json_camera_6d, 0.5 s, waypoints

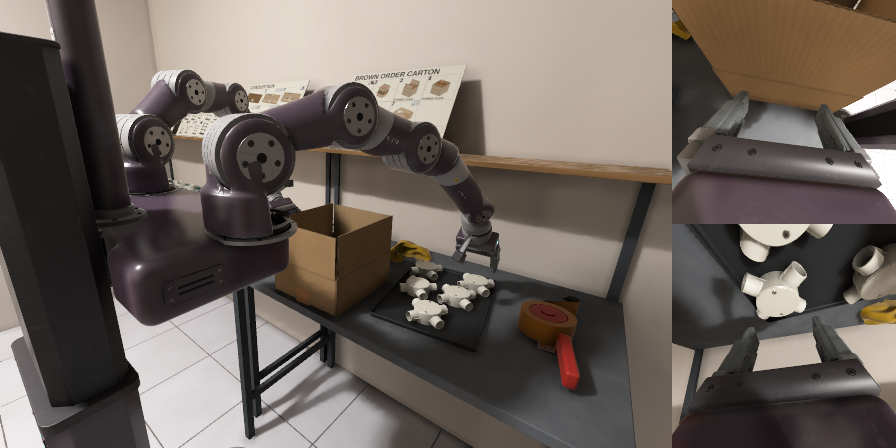R 404 110 896, 32 67 67, -78 -21 58, 76. L -127 27 1001, 58 77 -26, -63 22 -75, 94. Base. Camera 456, 2 -95 -30
{"right": {"position": [0.404, 0.110, 0.896], "rotation": [-0.530, 0.714, -0.458, -0.785, -0.208, 0.584], "gripper": 0.076}, "left": {"position": [-0.127, 0.027, 1.001], "rotation": [0.515, -0.598, -0.614, -0.629, 0.222, -0.745], "gripper": 0.094}, "base": [0.000, 0.000, 0.000]}

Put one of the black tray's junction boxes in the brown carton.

{"right": {"position": [0.407, 0.164, 0.922], "rotation": [-0.548, 0.711, -0.440, -0.765, -0.214, 0.607], "gripper": 0.076}, "left": {"position": [-0.127, 0.027, 1.001], "rotation": [0.515, -0.598, -0.614, -0.629, 0.223, -0.745], "gripper": 0.094}, "base": [0.000, 0.000, 0.000]}
